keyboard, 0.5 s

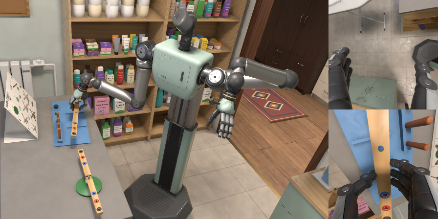R -425 1186 1657, -26 96 -4, -95 -27 -18, 24, tips 0 -22 144, 23 20 146, 0 20 146, -23 20 146. L 356 801 1078, -21 91 -36, -30 29 91, 126, tips 0 76 145, 23 -74 147, 0 -74 147, -23 -74 147. Base. Camera 2151, 8 56 83, 99 -14 0

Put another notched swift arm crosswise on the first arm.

R> d3 r23 s119 k1 e14 j11 x15 L> d1 w1
